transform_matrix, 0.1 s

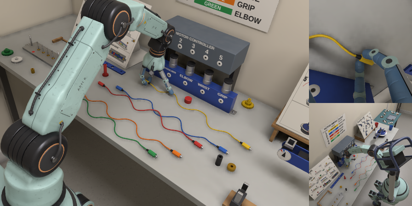R 554 101 17, 0 16 -99, -2 99 16, 80, tips 0 -118 122, 12 5 149, -12 5 149. Base. Camera -253 -500 729, 63 44 -64, 62 -78 8
matrix: -1.000 -0.023 -0.004 0.554 -0.023 0.987 0.160 0.101 0.000 0.160 -0.987 0.017; gripper: 0.080; thumb: 0.000 -0.118 0.122; index: 0.012 0.005 0.149; middle: -0.012 0.005 0.149
base: 0.000 0.000 0.000

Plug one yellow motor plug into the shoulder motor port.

matrix: -1.000 -0.023 -0.005 0.554 -0.024 0.987 0.157 0.100 0.001 0.157 -0.988 0.015; gripper: 0.066; index: -0.006 0.006 0.141; middle: 0.009 0.006 0.140
